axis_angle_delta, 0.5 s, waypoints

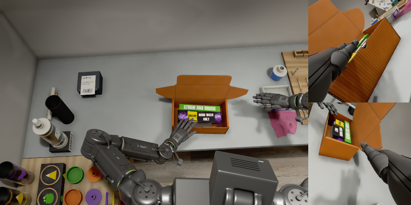R 503 -307 949, -6 13 -99, 52 85 8, 24, tips 47 87 62, 22 119 84, 3 129 86, -15 122 82, -33 101 75. L 403 75 855, 32 -23 -92, -75 53 -40, 25, tips 47 -87 63, 23 -120 81, 3 -129 86, -15 -122 82, -33 -103 72. Base. Camera -1 148 2113, 42 6 -91, 4 -100 -5

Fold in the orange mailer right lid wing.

right position: 6.3 3.8 -0.1; rotation: -0.27 0.95 -0.17 1.7; gripper: 2.4; thumb: -0.1 0.0 0.0; index: 0.1 0.2 -0.3; middle: 0.0 -0.1 0.0; ring: 0.0 0.0 0.0; little: 0.0 0.1 -0.2
left position: 0.4 -0.2 -3.2; rotation: -0.57 -0.65 0.51 0.5; gripper: 2.6; thumb: 0.0 0.0 0.0; index: 0.0 0.0 0.1; middle: 0.0 0.1 0.1; ring: 0.0 0.0 0.0; little: 0.0 0.1 0.1
base: 0.0 0.0 0.0
